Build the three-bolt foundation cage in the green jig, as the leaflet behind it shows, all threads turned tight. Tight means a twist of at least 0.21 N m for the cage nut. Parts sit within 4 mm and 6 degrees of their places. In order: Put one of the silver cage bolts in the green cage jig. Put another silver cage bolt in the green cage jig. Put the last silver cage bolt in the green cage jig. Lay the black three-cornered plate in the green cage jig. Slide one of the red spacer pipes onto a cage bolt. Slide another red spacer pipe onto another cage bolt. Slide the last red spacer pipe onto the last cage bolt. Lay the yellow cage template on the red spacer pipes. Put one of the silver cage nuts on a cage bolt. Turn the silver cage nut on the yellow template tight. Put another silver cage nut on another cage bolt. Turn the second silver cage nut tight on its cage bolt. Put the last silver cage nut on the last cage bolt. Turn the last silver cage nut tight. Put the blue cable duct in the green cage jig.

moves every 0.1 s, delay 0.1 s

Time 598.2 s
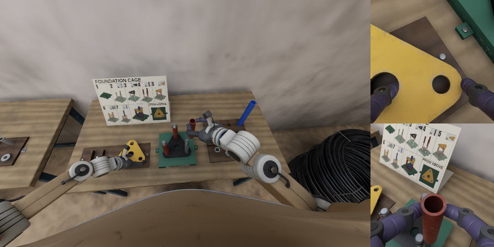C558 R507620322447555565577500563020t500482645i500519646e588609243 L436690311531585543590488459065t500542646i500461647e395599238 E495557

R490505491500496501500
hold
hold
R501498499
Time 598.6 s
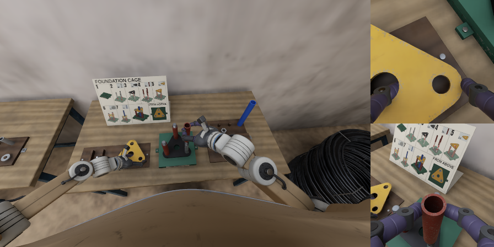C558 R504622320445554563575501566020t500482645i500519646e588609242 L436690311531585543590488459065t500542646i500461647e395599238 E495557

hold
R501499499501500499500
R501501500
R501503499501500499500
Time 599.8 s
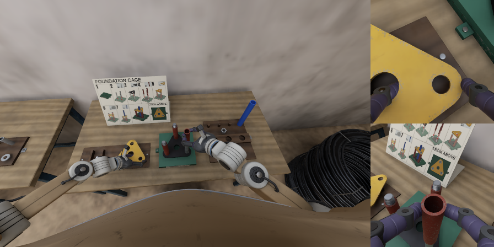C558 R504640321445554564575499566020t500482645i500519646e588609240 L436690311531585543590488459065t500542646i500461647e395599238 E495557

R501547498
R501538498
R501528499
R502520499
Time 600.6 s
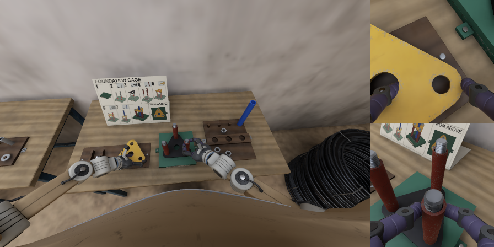C558 R505661321445554563575499566020t500482645i500519646e585610239 L436690311531585543590488459065t500542646i500461647e395599238 E495557

hold
hold
R501499499
hold
R501499499
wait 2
R501499499t500514494i500478491
Rt500499500i500499500
Rt500498500i500502500
Rt500496500i500504500
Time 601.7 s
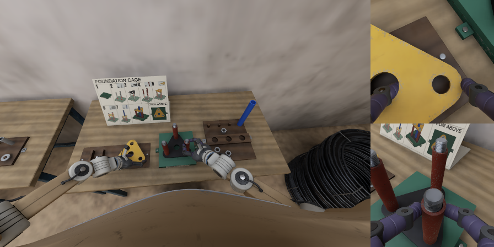C558 R505661321445554564575499566022t500481645i500520646e585610239 L436690311531585543590488459065t500542646i500461647e395599238 E495557

R501499499t500493500i500507500
Rt500492500i500507500
Rt500495500i500504500
hold
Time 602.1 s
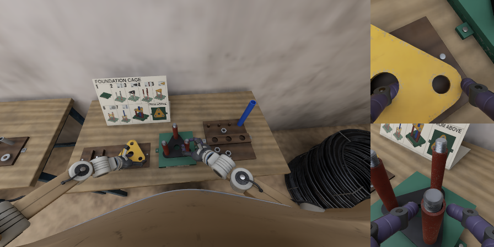C558 R505661321445554564575499566038t500473646i500527647e585610239 L436690311531585543590488459065t500542646i500461647e395599238 E495557

hold
hold
R505487495
R508474491e516497494
R512463488
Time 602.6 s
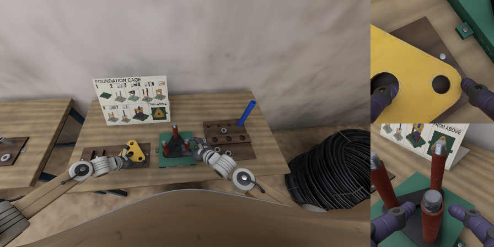C558 R506656319445555563575499566039t500472646i500527647e588609238 L437690311531585543590488459065t500542646i500461647e395599238 E495557

R516462488t500496500i500504500
R527470490
R539481493500499500500i500503500
R549489497499497500500
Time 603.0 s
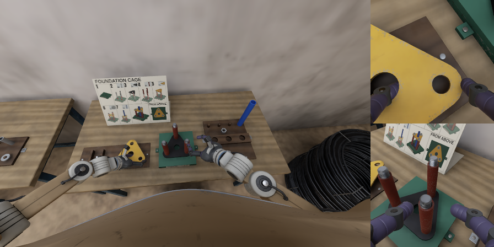C557 R517644316445555563575499566046t500468646i500531647e600605234 L437690311531585543590488459065t500542646i500461647e395599239 E495557

R553494500498493499500
R550499505495483495500
R544503510492473491500
R537507513490466486500
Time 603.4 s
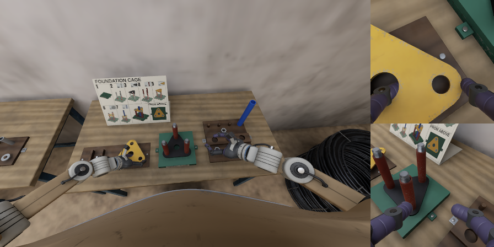C557 R536644317437562547558498581046t500468646i500531647e621591247 L436690311531585543590488459065t500542646i500461647e394599239 E495557

R527508514490464483500
R519508513492463481500
R513507512494462481500
R509507510497461481500e464478570
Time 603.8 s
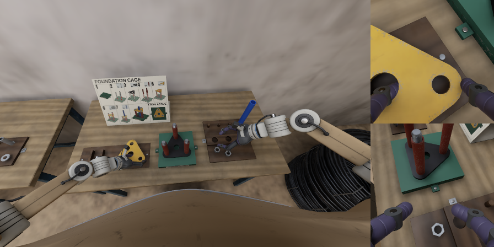C558 R544648321439578513518498598046t500468646i500531647e621584267 L436690311531585543590488459065t500542646i500461647e394599238 E495557

R505508509499460482500e460470568
R504510507502460482500e459466559
R504511506505460483500e457467549
R503511505508460485500e457476536
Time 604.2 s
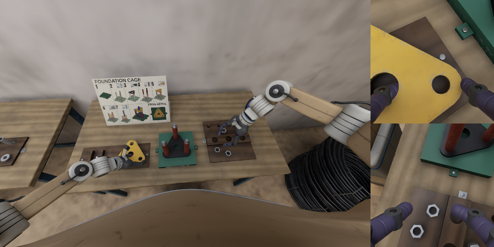C558 R547653323462591485462500593046t500468646i500531647e607574292 L436690310531585543590488459065t500542646i500461647e394599237 E495557

R502512503509461487500e460487524
R500513500510461489500e466494516
R499514499511461491500
R499514498511461493500
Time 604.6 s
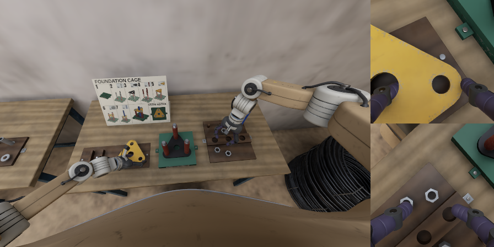C558 R549659325487598483418499558046t500468646i500531647e593567303 L437690310531585543590488459065t500542646i500461647e395599237 E495557

R499513497510461495500
R499511498509459497500
R500510498507459499500
R500509498505459501500
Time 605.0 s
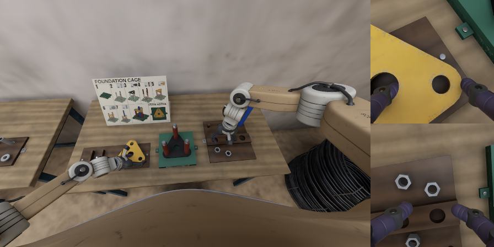C558 R549666325501600494400500496046t500468646i500531647e587567304 L437690310531585543590488459065t500542646i500461647e395599237 E495557

R500507498504459501500
R500506498503458501500
R501506498502459501500
R501506498501458501500
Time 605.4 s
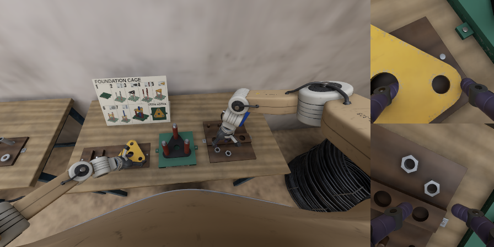C558 R549669325501600498415500447046t500468646i500531647e586567305 L436690310531585543590488459065t500542646i500461647e395599238 E495557

R501506499501458501500
R501505499501459501500
R501505499500458501500
R500505499500458500500
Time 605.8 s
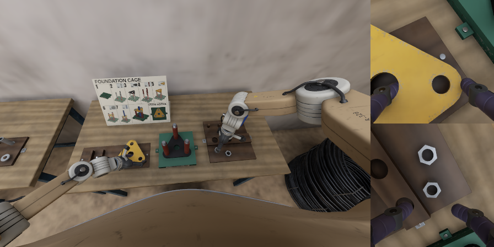C558 R549672325500600500467500406046t500468646i500531647e584565306 L436690310531585543590488459065t500542646i500461647e395599238 E495557

R500504499500459500500
R501504499500458500500
R501505499500458501500
R501505499500458501500e496503499
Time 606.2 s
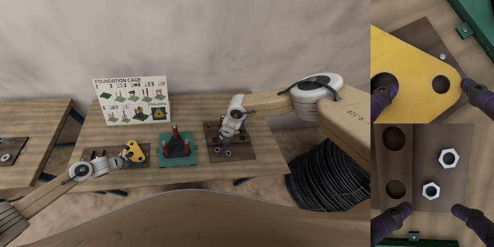C558 R549675325500600499526499403046t500468646i500531647e581564307 L437690310531585543590488459065t500542646i500461647e395599238 E495557

R501505498500458500500e499508497
R501505498501458500500e498507498
R500504499501460500500e496505499 L500496499
R500503499500468500500e496505498 L500489499
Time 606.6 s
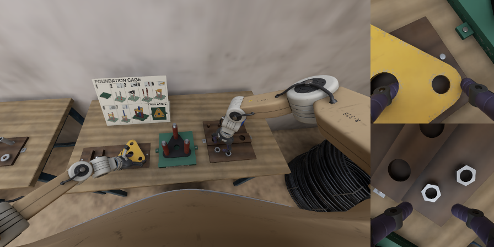C558 R549677325500600500575500434046t500468646i500531647e580566306 L436690310531585543590488459065t500542646i500461647e394599237 E495557

R500502498500476500500 L501481499
R501500499500487500500 L502475499
R501499499 L504472499
L508468501
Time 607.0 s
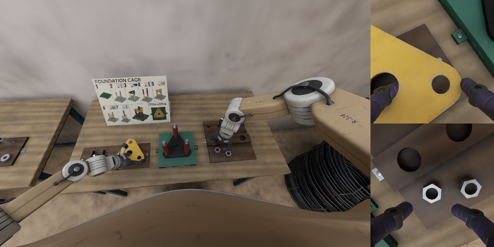C558 R549678325501600499588499453046t500468646i500531647e580566306 L437683310531585543590487459065t500542646i500460647e392597236 E495557

L513463502
L517458503
L519456502e495494511
L521453503e497494516
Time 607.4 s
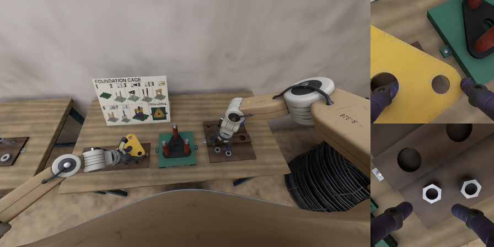C558 R549678325501600500588499452046t500468646i500531647e580566306 L443666311531585543590487459065t500541646i500460647e388594237 E495557

L522455502500501501500
L527459504
L532464505e521508525
L539471506e540520520
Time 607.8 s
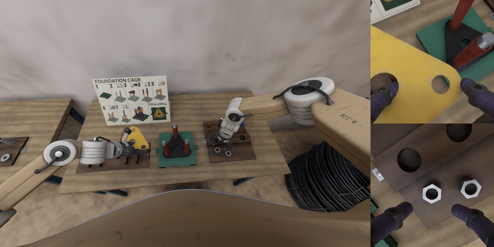C558 R549678325501600500588499452046t500468646i500531647e580566306 L453650313531585543590487459065t500541646i500460647e391595244 E495557

L543480506e555527514
L546490505500501501500e559526510
L547495506e558521507
L547498506e554516502
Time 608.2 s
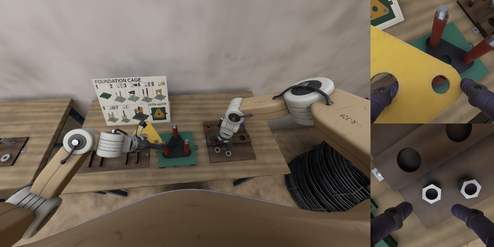C558 R549678325501600500588499452046t500468646i500531647e579566306 L471646316532585542590487458065t500541646i500460647e413604248 E495557

L546499505e548510498
L546499505e539505499
L544498505e527500507
L539499504501501500500e515496514
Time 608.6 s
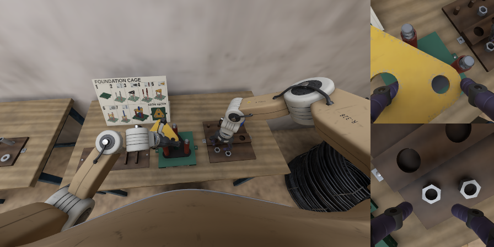C558 R549678325500600500588499452046t500468646i500531647e579566306 L489646319532585542590487458065t500541646i500460647e429607248 E495557

L531501503e507494518
L523504502e503494516
L516505501
L508503500
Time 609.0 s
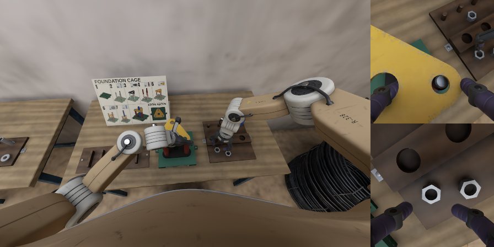C558 R549678325500600500588499452046t500468646i500531647e579566305 L500649321532585541589487457065t500541646i500460647e431605254 E495557

hold
L499498498501500501500
L499497499
L499497499
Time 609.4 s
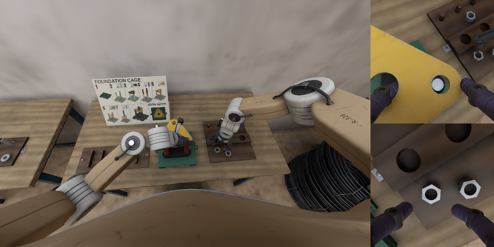C558 R549678325500600500588499452046t500468646i500531647e579566306 L501649321532585542589487457065t500541646i500460647e431605254 E495557

L499497499501500501500
R499498498
hold
hold
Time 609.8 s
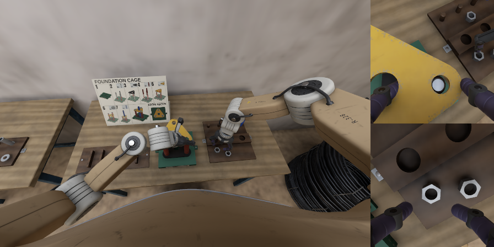C558 R548678324500600500588499452046t500468646i500531647e579566306 L501649321532585542589487457065t500541646i500460647e431605255 E495557

hold
L500498498501500501500
L500499498502500502500
L499501499
L499502499
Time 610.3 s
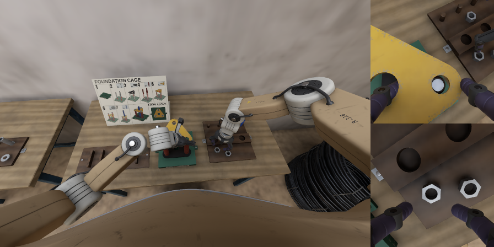C558 R548678325500600500588499452046t500468646i500531647e579566306 L501650321531585543590489457065t500541646i500460647e430604255 E495557

L499502498
L500502498
L499502499
L499502499
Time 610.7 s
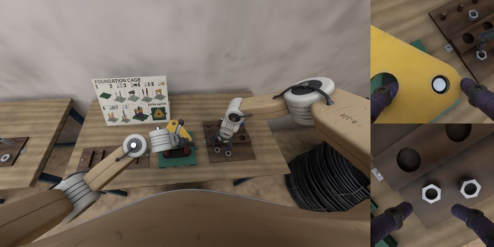C558 R548678325500600500588499452046t500468646i500531647e579566306 L501652321531585543590489457065t500541646i500460647e429604255 E495557

L499502499
L499502498
L499502498
L499502498
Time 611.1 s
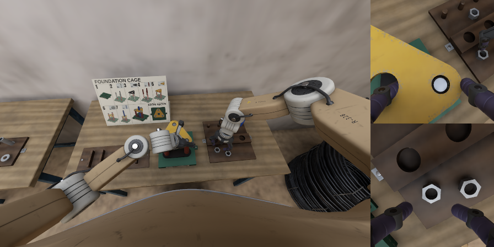C558 R548678324500600500588499452046t500468646i500531647e579566305 L501654321531585543590489457065t500541646i500460647e429604256 E495557

L500502499
L499503499
L499503499
L499502498
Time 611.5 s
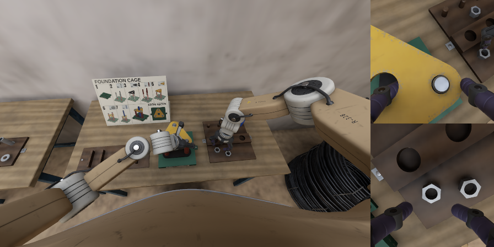C558 R548678325500600500588499452046t500468646i500531647e579566306 L501656321531585543590489457065t500541646i500460647e428604256 E495557

L500501498
hold
L499497498
hold
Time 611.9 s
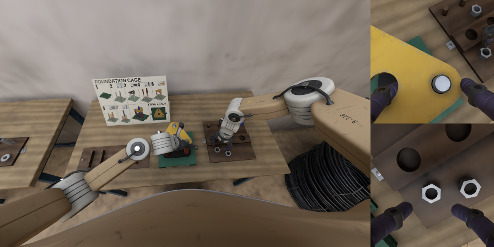C558 R548678325500600500588499452046t500468646i500531647e579566306 L501657321531585543589489457065t500541646i500460647e428604256 E495557

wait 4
L500499499500500500500t500487498i500519496
Lt500494499i500509499
Lt500501500i500499500
Lt500503500i500497500
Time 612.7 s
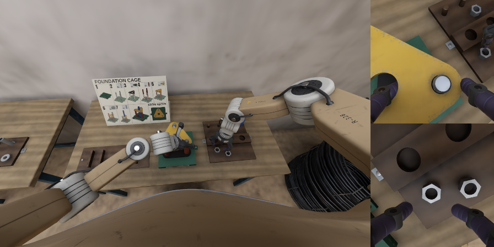C558 R548678325501600500588499452046t500468646i500531647e579566306 L501657321532585543589488457066t500542646i500459647e429604256 E495557

Lt500504500i500496500
Lt500508500i500492500
Lt500506500i500492500
Li500492500
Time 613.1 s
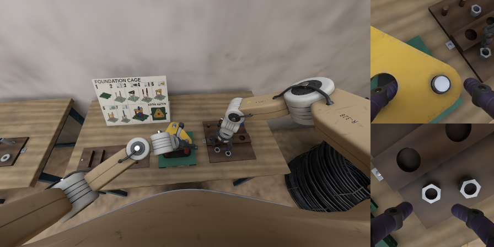C558 R548678325500600500588499452046t500468646i500531647e579566306 L501657321531585543589489457080t500549646i500453647e428604256 E495557

Li500494499
hold
hold
hold
L498492498
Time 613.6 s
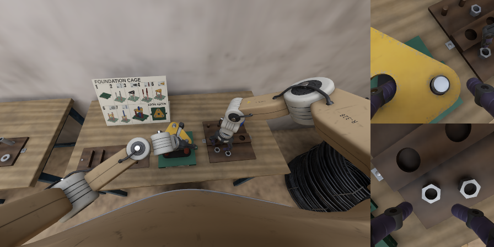C558 R548678325500600500588499452046t500468646i500531647e579566306 L501657321531585543589489457083t500550646i500450647e428604256 E495557

L497485497
L498482496i500499500
L498481496i500502500
L498475495500501500500i500503500
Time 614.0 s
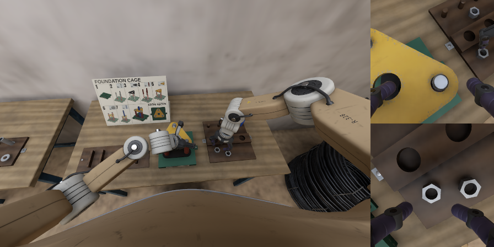C558 R548678325500600500588499452046t500468646i500531647e579566306 L500652320531585543589489457086t500550646i500448646e429605254 E495557

L494470497501503500500
L485473506505507499500e503502494
L476481517509512498500
L469486527511516496500
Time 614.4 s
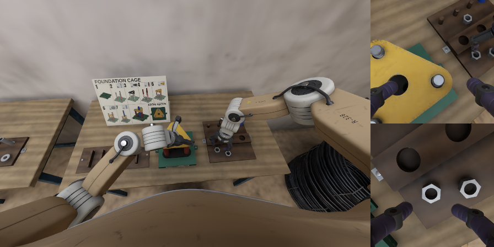C558 R548678325500600500588499452046t500468646i500531647e579567306 L496642322535582545586490450083t500550646i500450646e429606251 E495557

L465489531512518495500
L465491532512519494500
L466490532511519493500
L466490531510518492500
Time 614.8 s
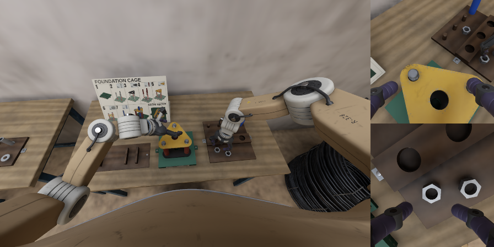C558 R548678325501600500588499452046t500468646i500531647e579567306 L483638334552572546570495429083t500550646i500450646e418602257 E495557

L465490532510518491500
L466491532509518490500
L469492530508517490500e483460544
L475493525507514491500e490455546
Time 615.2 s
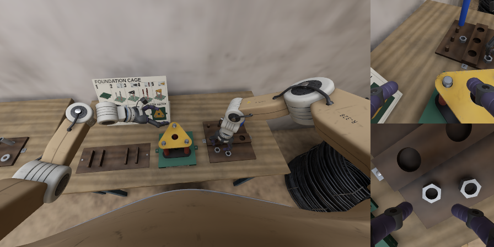C558 R549678325501600500588499452046t500468646i500531647e579566306 L470634348572558539548498413083t500550646i500450646e408590270 E495557

L480495518505510494500e501456542
L489496508502505497500e506470528
L496497501e505485513
hold
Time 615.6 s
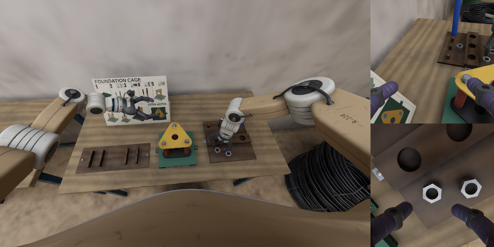C558 R549678324501600500588499452046t500468646i500531647e580566305 L463632354581550532537500407083t500550646i500450646e408578281 E495557

hold
hold
hold
L502498497
L503498496
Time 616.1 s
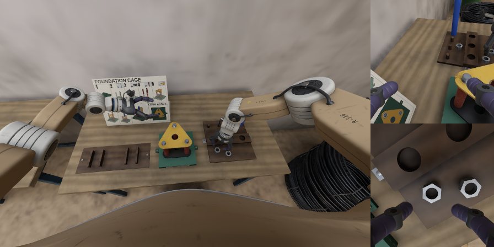C558 R549678324501600500588499452046t500468646i500531647e580566305 L463633354580550532537500407083t500550646i500450646e408579281 E495557

hold
hold
hold
hold
R502498498 B500500502
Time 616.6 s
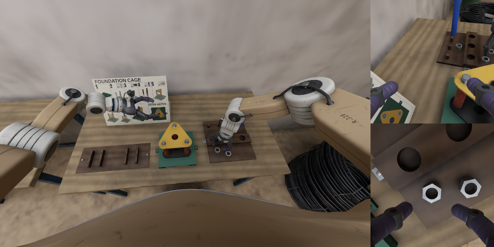C558 R549678324501600500588499452046t500468646i500531647e580566305 L463633354580550532537500407083t500550646i500450646e408579280 E495557

R505498497500501500500 B500501504
R507499497500502500500 B500501507
R508499496500502500500 B499502509
R510499495500502500500 B499502511
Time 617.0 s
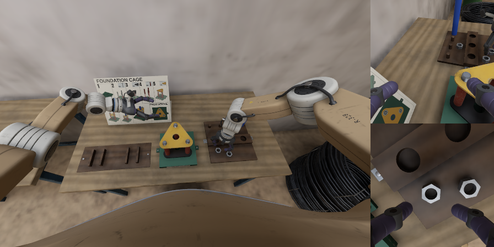C558 R550678324501600499587499451046t500468646i500531647e581566305 L463633354580550532537500407083t500550646i500450646e408579281 E495557

R512498495500503500500 B500503513
R513498494500503500500 B500503516
R515498494500503500500 B499503518
R516499493500504500500 B499503519
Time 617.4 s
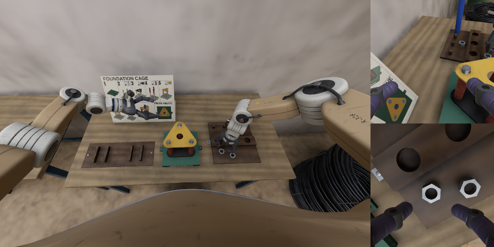C558 R556678322500600499585499447046t500468646i500531647e587565304 L463633354580550532537500407083t500550646i500450646e408579280 E495557

R518499491500504500500 B499504520
R519499490500504500500 B499504522
R519498490500505500500 B499505523
R519498490500505500500 B499505524
